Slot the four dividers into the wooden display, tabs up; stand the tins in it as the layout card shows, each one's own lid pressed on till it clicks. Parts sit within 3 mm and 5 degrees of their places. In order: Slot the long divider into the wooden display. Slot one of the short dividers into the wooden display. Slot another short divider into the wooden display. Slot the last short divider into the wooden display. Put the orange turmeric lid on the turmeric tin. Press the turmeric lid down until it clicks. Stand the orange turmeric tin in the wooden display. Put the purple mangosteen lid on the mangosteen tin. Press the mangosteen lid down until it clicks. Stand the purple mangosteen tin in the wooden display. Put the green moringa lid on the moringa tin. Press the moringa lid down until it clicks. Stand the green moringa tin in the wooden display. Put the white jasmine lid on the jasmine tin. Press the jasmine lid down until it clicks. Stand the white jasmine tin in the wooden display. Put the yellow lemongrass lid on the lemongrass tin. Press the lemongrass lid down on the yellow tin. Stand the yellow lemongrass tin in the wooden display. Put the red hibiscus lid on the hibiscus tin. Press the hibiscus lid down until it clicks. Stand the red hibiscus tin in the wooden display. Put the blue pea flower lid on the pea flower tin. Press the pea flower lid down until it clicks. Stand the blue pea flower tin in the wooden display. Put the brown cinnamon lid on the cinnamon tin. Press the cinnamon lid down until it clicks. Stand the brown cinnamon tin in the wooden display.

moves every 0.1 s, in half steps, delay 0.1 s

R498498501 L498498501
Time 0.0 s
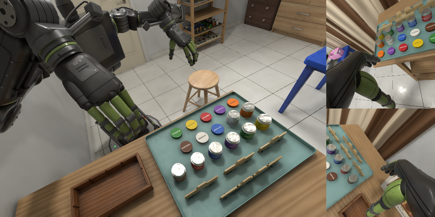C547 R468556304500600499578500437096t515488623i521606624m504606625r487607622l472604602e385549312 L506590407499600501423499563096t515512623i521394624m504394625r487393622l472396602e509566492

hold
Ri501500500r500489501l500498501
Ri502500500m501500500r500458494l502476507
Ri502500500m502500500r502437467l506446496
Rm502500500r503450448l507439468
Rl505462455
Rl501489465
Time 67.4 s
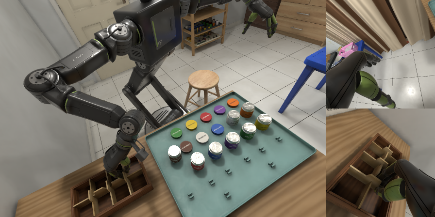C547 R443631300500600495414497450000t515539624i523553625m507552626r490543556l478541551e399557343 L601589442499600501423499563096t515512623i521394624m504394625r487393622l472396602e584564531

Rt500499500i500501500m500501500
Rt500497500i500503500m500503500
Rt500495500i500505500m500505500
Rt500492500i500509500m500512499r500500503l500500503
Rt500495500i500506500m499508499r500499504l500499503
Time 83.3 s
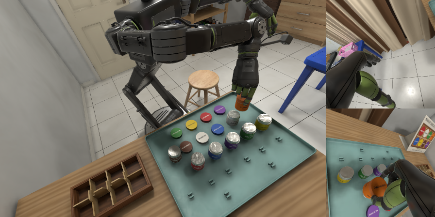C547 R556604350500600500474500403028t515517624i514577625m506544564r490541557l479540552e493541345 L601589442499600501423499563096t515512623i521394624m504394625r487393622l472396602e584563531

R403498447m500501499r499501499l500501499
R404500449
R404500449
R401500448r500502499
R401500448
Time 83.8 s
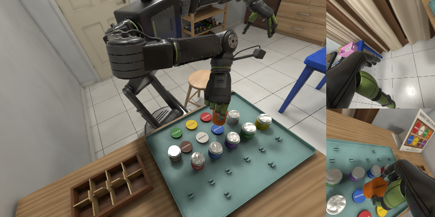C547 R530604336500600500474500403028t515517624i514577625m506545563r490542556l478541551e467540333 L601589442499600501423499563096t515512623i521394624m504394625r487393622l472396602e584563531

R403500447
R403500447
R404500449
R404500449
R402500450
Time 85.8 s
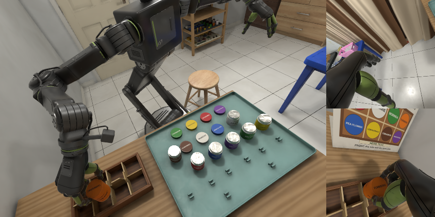C547 R430606279500600501474501403028t514517624i514577625m506545563r490543556l478541551e384566358 L601589442499600501423499563096t515512623i521394624m504394625r487393622l472396602e584563531

R422498458
R442498468
R470496484
R489496496
hold
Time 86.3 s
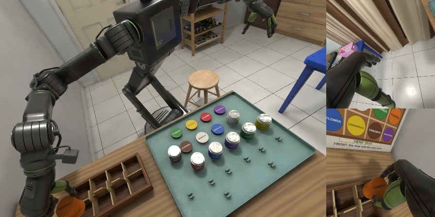C547 R415606270500600500474500403028t514517624i514577625m506545563r490543556l478541551e383567361 L601589442500600501423499563096t515512623i521394624m504394625r487393622l472396602e584563531

hold
hold
hold
R503496501
R505496502
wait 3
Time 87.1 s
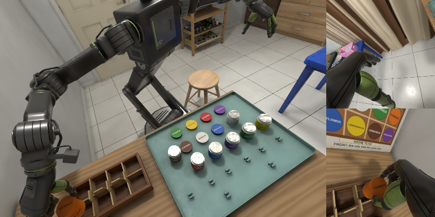C547 R415606270500600500474500404028t514517624i514577625m506545563r490543556l478541551e383567361 L601589442500600501423499563096t515512623i521394624m504394625r487393622l472396602e584563531

R501518502t502520496i503480496
R499542503t502516497i503483497e498510505
R497556504t501514498i502486498e497514508
R499556503t501512498i501487498
R499546503t501511499i500489499
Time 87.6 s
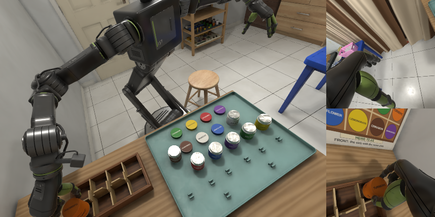C547 R415616271500600500474500403029t514517624i516577625m506545563r490543556l478541551e382569361 L601589442500600501423499563096t515512623i521394624m504394625r487393622l472396602e584563531

R501532502t501510499i500490499
R502522504t501509499
R502518504i501490499
R501508502i501491499
Rt501508499
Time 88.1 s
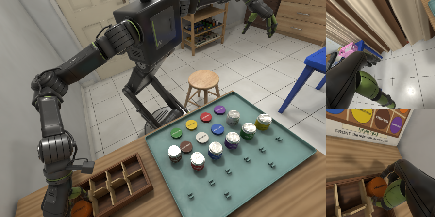C547 R415623271500600500474500403030t514517624i515577626m506545563r490543556l478541551e382568361 L601589442500600501423499563096t515512623i521394624m504394625r487393622l472396602e584563531

Rr500500501
Rl500500501
Rt501506499i501494499
R501500502t500502500i500498500r500500499l501500500
R501498502t500499500i500501500l500500499
Rt500497500i500503500
R501492502t500496500i500504500
R502466504
R511440508t501496500e499504503
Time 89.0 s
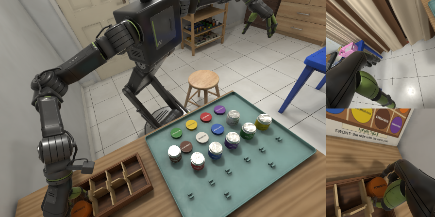C547 R415622271500600500474500403034t513514624i515581625m506545563r490543556l478541551e382568362 L601589442500600501423499563096t515512623i521394624m504394625r487393622l472396602e584563531

R538444528t501498500m500499503r500499502l501499502e499506503
R568464549m500500506r500499504l501498505e497500504
R583486562t501500500m500500506r500497505l500499504e503500496
R592496566m500500506r500498506l500499503
R593502568m500499505r500500504
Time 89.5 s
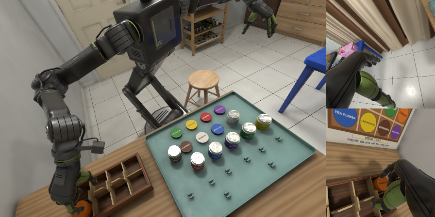C547 R429613281500600499474500404037t514511624i515582625m506544569r490541560l478540555e382568361 L601589442500600501423499563096t515512623i521394624m504394625r487393622l472396602e584563531

R593504568r500500504l501500502
R593504568m500500502e524484466
R590504567r500500502l501500502e530486461
R590502567m500500501r500500501l500500502
R590504567
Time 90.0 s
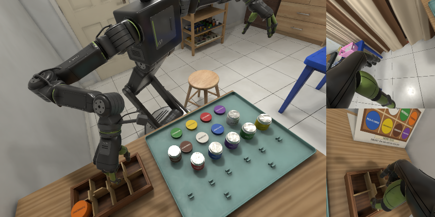C547 R454614299500600499474499404037t515511624i515582625m506544574r490540565l479539558e390563352 L601589442500600501423499563096t515512623i521394624m504394625r487393622l472396602e584562531

R590504567l500500502
R590504565
R588504566
R590504567e603466441
R590502567502500499500e613472449
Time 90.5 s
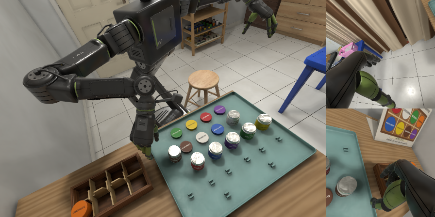C547 R478615317500600499474499403037t515511624i515582625m506543574r490540566l479539560e412551336 L601589442500600501423499563096t515512623i521394624m504394625r487393622l472396602e584563531

R590504567e627474459
R590502567e629472468
R590502567e633474480
R588502566e632480494
R588502566
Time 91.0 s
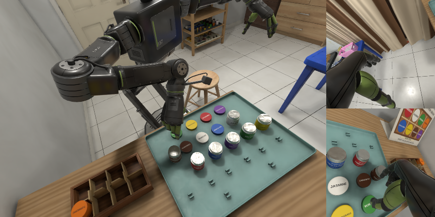C547 R503617335500600499474499404037t515511624i515582625m506543574r490540566l479539560e448545329 L601589442499600501423499563096t515512623i521394624m504394625r487393622l472396602e584563531

R588502566
R590502565
R588504566e617496534
R588504566e613488545
R587502565500500500500e610480558
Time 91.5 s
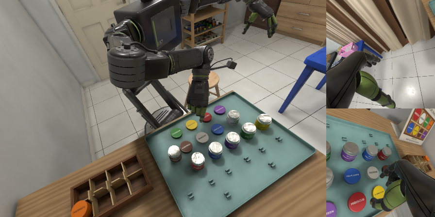C547 R527618354500600499474500404037t515511624i515582625m506543574r490540566l479539560e480544337 L601589442499600501423499563096t515512623i521394624m504394625r487393622l472396602e584563531

R586502563e597492557
R572500552e572502547
R550502538502500499500e548508535
R522500518
R505498506
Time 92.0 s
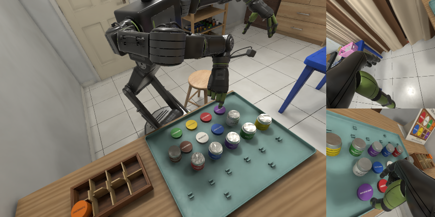C547 R545619367500600500473500404037t515511624i515582625m506543574r490540566l479539560e497543348 L601590442499600501423499563096t515512623i521394624m504394625r487393622l472396602e584563531

hold
hold
R497498499
hold
R495498498
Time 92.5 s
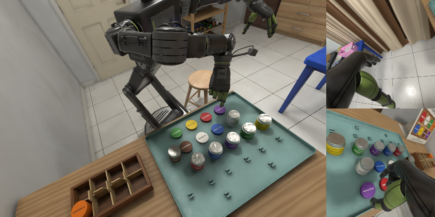C547 R546619368500600500474500404037t515511624i515582625m506543574r490540566l479539560e497543348 L601589442499600501423499563096t515512623i521394624m504394625r487393622l472396602e584563531

R494498496
hold
hold
hold
R497524499t500498500i500502500
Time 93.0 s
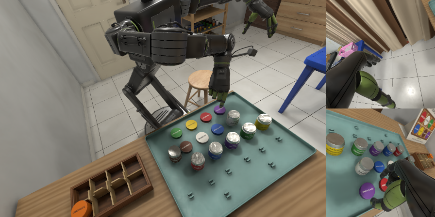C547 R545619367500600500474500404037t515511624i515582625m506543574r490540566l479539560e497543348 L601589442499600501423499563096t515512623i521394624m504394625r487393622l472396602e584563531

R498548501
R496560502
R498556501
R498546501
R498532501
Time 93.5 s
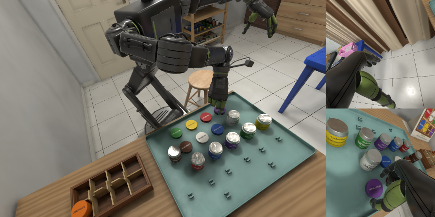C547 R546633367500600500474500404039t515510624i515584625m506543574r490540566l479539560e500552349 L601589442499600501423499563096t515512623i521394624m504394625r487393622l472396602e584563531

R496514500
R496504500
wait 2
Rt500506500i500495500
hold
Ri500495500
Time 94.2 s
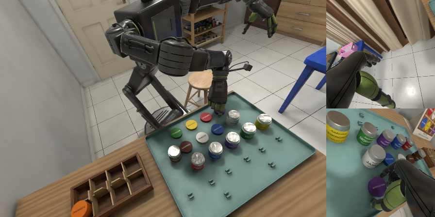C547 R545635368500600500474500404035t515512624i515581626m506543574r490540566l479539560e500553349 L601589442499600501423499563096t515512623i521394624m504394625r487393622l472396602e584563531

Rt500504500i500495500
Ri500495500
Rt501502500i501497500
Rt501506499i501494499m500500498r500500498l500500498
Rt501511499i501489499m500500497r500500497l501500497
R497494499m500500497
R497468499t501513498i501488498m500500497r500500497l501501497
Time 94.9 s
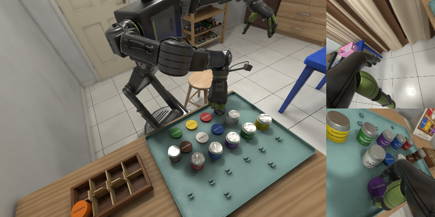C547 R545635367500600500474500404029t515516624i515577626m506543571r490540563l479539557e500553349 L601589442499600501423499563096t515512623i521394624m504394625r487393622l472396602e584563531

R498438496m500500497r500500497
R498416487t500512499i501488498m500500497l500500498
R499412474m500500497r500500497l500500498
R495444440
R496482409m500500497r500501497l500501498
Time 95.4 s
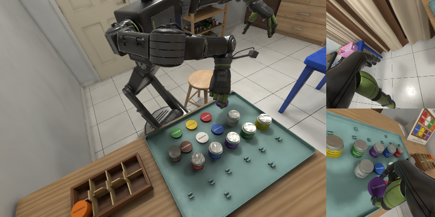C547 R545617361500600500474500404029t515516624i515577625m506543567r490540559l479540554e493542345 L601589442499600501423499563096t515512623i521394624m504394625r487393622l472396602e584563531

R496504391
R498506390t501512498m500500497l500501498
R496506391m500501498r499501499
R495506398
R495504416
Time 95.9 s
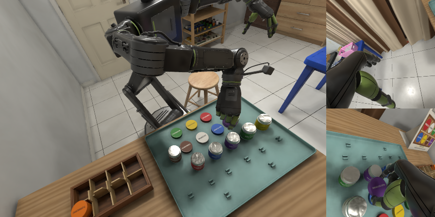C547 R545619332500600500473500404030t515516624i515577625m506544563r490542557l478541551e482543338 L601589442499600501423499563096t515512623i521394624m504394625r487393622l472396602e584563531

R496502437m500501499r500501499
R498500468
hold
hold
R496498502
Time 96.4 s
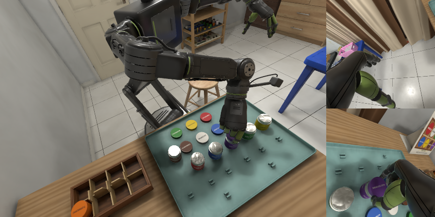C547 R545619324500600500474500404030t515516624i515577625m506545562r490542556l478541551e480544337 L601589442499600501423499563096t515512623i521394624m504394625r487393622l472396602e584563531

hold
R500504500
R503508501
R498512501
R495510498
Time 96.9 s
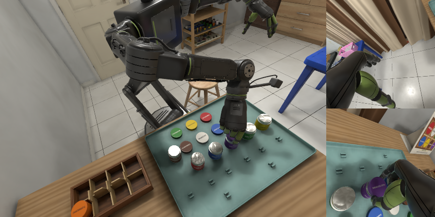C547 R545621324500600500473500404030t515516624i515577625m506545562r490542556l478541551e481545337 L601589442499600501423499563096t515512623i521394624m504394625r487393622l472396602e584563531

R495510498
R497508499
R498506501
hold
hold
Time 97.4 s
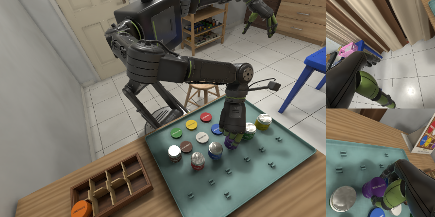C547 R545623324500600500474500404030t515516624i515577625m506545562r490542556l478541551e481546337 L601589442499600501423499563096t515512623i521394624m504394625r487393622l472396602e584563531

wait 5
Rt500506499i501494499
Rt500499500i500499500
Rt500498500i500502500
Rt500496500i500504500
Rt500496500i500505500
Rm500500501r500500501l500500501
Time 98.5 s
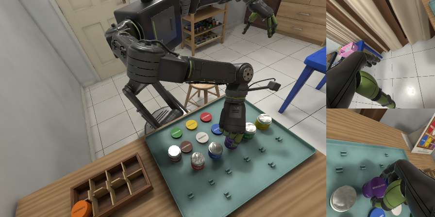C547 R545623324500600500474500404036t515512624i515581625m506545562r490542556l478541551e481546337 L601589442499600501423499563096t515512623i521394624m504394625r487393622l472396602e584563531

R496498502m500499505r500500503
Rm500498507r500499503l500498505
R498494501m500498508r500498507l500499503
R500488500m500500506l501497504
R502480504m500500504r500500504l501498503
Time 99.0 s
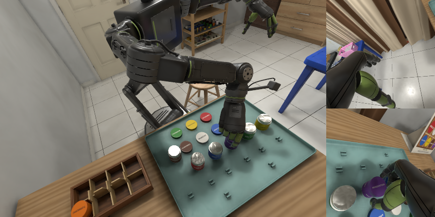C547 R545622324500600500473500404038t515510624i515583625m506543571r490540563l478540556e481546337 L601589442499600501423499563096t515512623i521394624m504394625r487393622l472396602e584563531

R502476508m500501503r500500502l501499503
R506480522r500500502
R510488539m500500501
R510500544l500501501
R505508529
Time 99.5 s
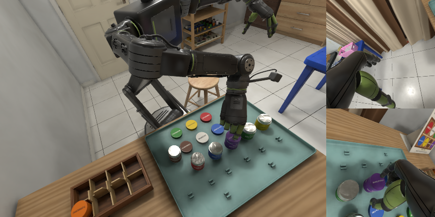C547 R548619331500600500474500404038t515510624i515583625m506544574r490540566l479539559e484544339 L601589442499600501423499563096t515512623i521394624m504394625r487393622l472396602e584563531

R500518513
R497524504
R496528500e508510503
Ri501497500
R496516500i501497501
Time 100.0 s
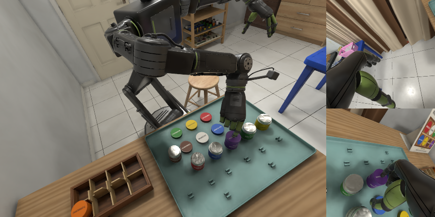C547 R548620332500600497473497404039t515510624i514585625m506543574r490540566l479539559e486545340 L601589443499600500423499563096t515512623i521394624m504394625r487393622l472396602e584563531

R496496500
R490488485i501496501
R485488460
R482494453i501500500
R486504467i500501500
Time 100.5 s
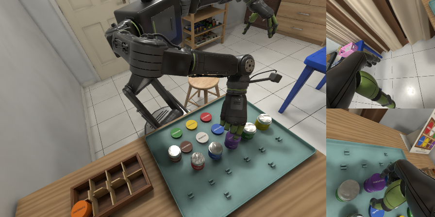C547 R546619326500600500474500404037t515510624i515581626m506543574r490540566l479539559e482544338 L601589442499600501423499563096t515512623i521394624m504394625r487393622l472396602e584563531

R492514484
R497522495
R499520498
R497510499
hold
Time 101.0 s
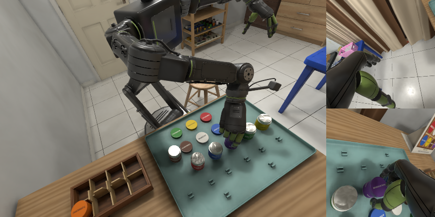C547 R546624324500600500474500404037t515511624i515582626m506543574r490540566l479539559e482546337 L601589442499600501423499563096t515512623i521394624m504394625r487393622l472396602e584563531

hold
R498498501
Rt500505500i500496500
hold
Rt500505500i500495500
Rt500504500i500495500
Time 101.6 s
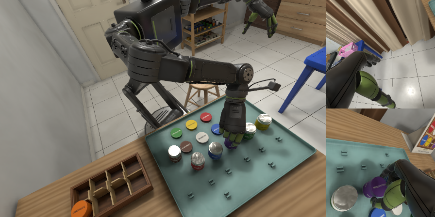C547 R546624324500600500474500404032t515515624i515579626m506543574r490540566l479539559e482546337 L601589442499600501423499563096t515512623i521394624m504394625r487393622l472396602e584563531

Rt501500500i500499500
Rt501508499i501491499m500500498r500500499l500500499
Rt501517498i501484497m500500497r500500497l500500497
Rt501522496i502479495m500500497l501500497
R497486499m500500497r500500497
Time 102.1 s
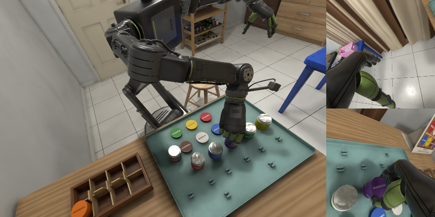C547 R546624324500600500474500404029t515516624i515576625m506543572r490540564l479539557e482546337 L601589442499600501423499563096t515512623i521394624m504394625r487393622l472396602e584563531

R497466499t501523495i503478495m500500497r500500497l501501498
R498440501m500500497l500500498
R498418501m500500497r500500497l500500498
R479416494m500500497r500500497l500500498
R446432484
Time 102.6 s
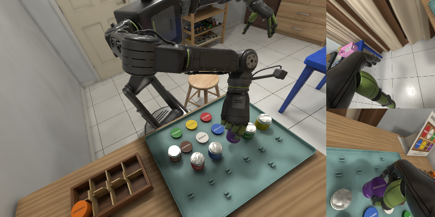C547 R544608323500600500474500404028t515517624i516576625m506544567r490540559l479540554e478538337 L601589442499600501423499563096t515512623i521394624m504394625r487393622l472396602e584563531

R416460478m500500497r500501498l500501498
R400484473
R393498472
R393500472m500501498r499501499l500501499e396500486
R393500472
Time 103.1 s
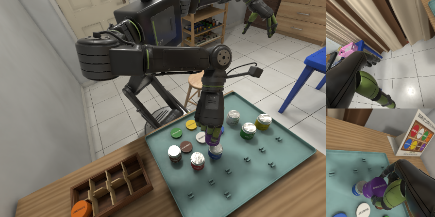C547 R519603316500600500474500404029t515517624i516576625m506544564r490541557l478541552e452536331 L601589442499600501423499563096t515512623i521394624m504394625r487393622l472396602e584563531

R394500474500500500500
R396500473m500501500r500501499
R396500473
R395500471
R395500471
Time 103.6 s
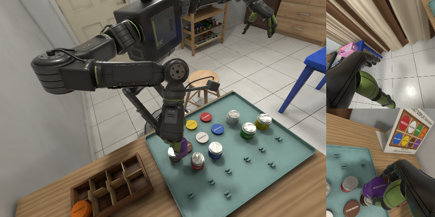C547 R494604309501600500474500404029t515517624i516576625m506545563r490542556l478542551e427541332 L601589442499600501423499563096t515512623i521394624m504394625r487393622l472396602e584563531

R393500472
R394500474
R396500473
R397500472
R396498473
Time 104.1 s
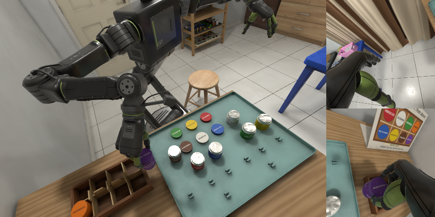C547 R463605300500600501474501404029t515517624i516576625m506545563r490542556l478542551e395559346 L601589442499600501423499563096t515512623i521394624m504394625r487393622l472396602e584563531

R396498473498500501500
R396500473
R396500473e456548566
R396500473
R397498472
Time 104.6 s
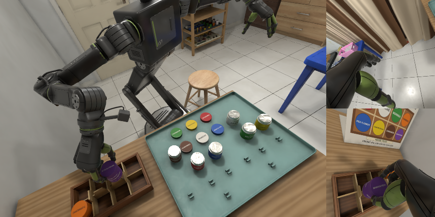C547 R437605293500600500474500404029t515517624i516576625m506545563r490542556l478542551e383571361 L601589442499600501423499563096t515512623i521394624m504394625r487393622l472396602e584563531

R397500472e478522546
R397500472e483524542
R408498476e487518533
R427498482e491508522
R455498489498500501500e495504513
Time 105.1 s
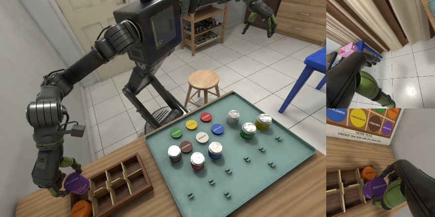C547 R409606285500600501474501403029t515517624i516576625m506545563r490542556l478542551e378577373 L601589442500600501423499563096t515512623i521394624m504394625r487393622l472396602e584563531

R482498495
hold
R503498501
hold
hold
hold
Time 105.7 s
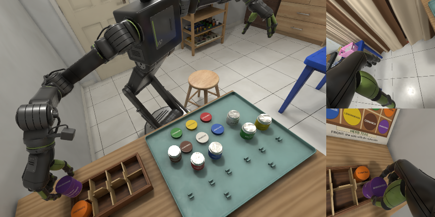C547 R407606284500600500474500403029t515517624i516576625m506545563r490542556l478542551e377577374 L601589442500600501423499563096t515512623i521394624m504394625r487393622l472396602e584563531

R505496502
hold
hold
R503498501
hold
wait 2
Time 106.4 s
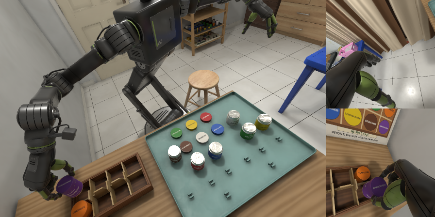C547 R407606285500600500474500403029t515517624i516576625m506545563r490542556l478542551e377577374 L601589442500600501423499563096t515512623i521394624m504394625r487393622l472396602e584563531

R500518500t502521496i502480496r500501499
R500542500t502517497i501484497
R501556502t501514498i500486498e499514512
R501556502t501513498i501488498e501518511
R501546502t500511498i501489498
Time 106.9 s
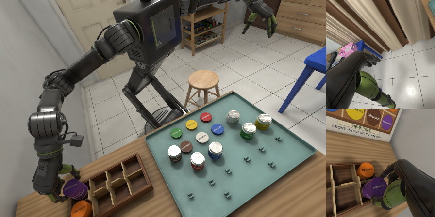C547 R407617284500600500474500403030t516516624i515577625m506545563r490543556l478542551e377579375 L601589442500600501423499563096t515512623i521394624m504394625r487393622l472396602e584563531

R501534502t500510499i501489499
R501524502i501490499
R501520502t500509499
Ri501491499
R501502502
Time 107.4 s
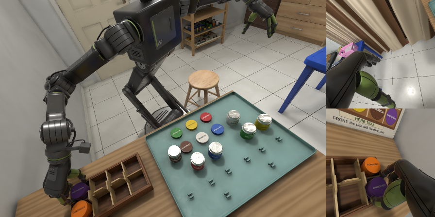C547 R407624284500600500474500403030t515516624i515577626m506545563r490543556l478542551e377580376 L601589442500600501423499563096t515512623i521394624m504394625r487393622l472396602e584563531

Rr500500501
Rt500508499m500499501
Rt500506499i501493499m500500501
Rt500502500i500498500m500501500r500500499
R500498500t500499500i500501500m500501499
Rt500497500i500503500
R501492502t500496500i500504500
R503466501e501500497
R509440505m500498504r500498502l500499502e500496496
R538442524m500499506r500498506l501498505e500494496
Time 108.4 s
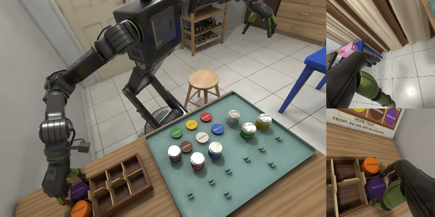C547 R407619285500600500474500404037t515512624i515582626m506546563r490543556l478541551e377579376 L601589442500600501423499563096t515512623i521394624m504394625r487393622l472396602e584563531

R571464546m500500506r500500505l500499504e500496496
R590486557m500500506r500499503e503498492
R597500562m500499505r500500502l500500502e505496487
R597504562t500501500m500499504r500500502e509492478
R595506563r500500502e513488467
